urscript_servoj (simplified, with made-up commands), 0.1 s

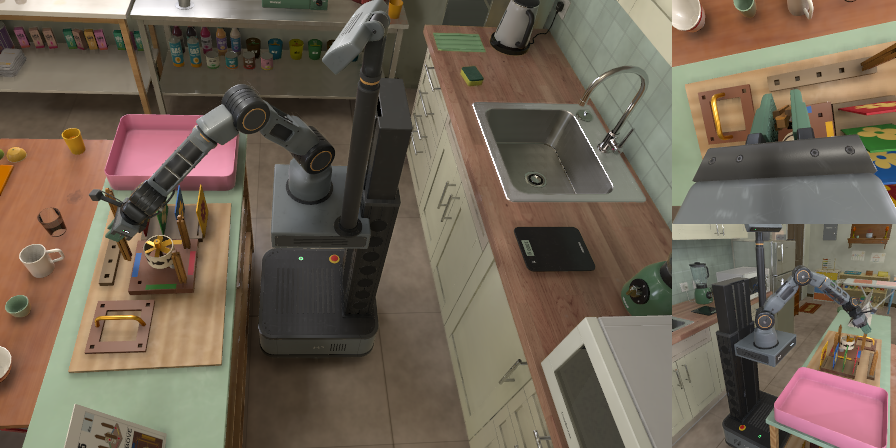R joints -32 35 92 131 -26 70, 604 269 203, 64 2 -77, 3 -100 0, 19. Torso joints 516. Base. Camera 106 1133 1336, -8 -62 -78, -100 4 7
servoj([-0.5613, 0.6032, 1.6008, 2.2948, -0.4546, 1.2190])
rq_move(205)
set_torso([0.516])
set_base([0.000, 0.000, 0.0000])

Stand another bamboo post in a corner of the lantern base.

servoj([-0.6489, 0.6096, 1.5867, 2.2787, -0.4972, 1.2777])
rq_move(255)
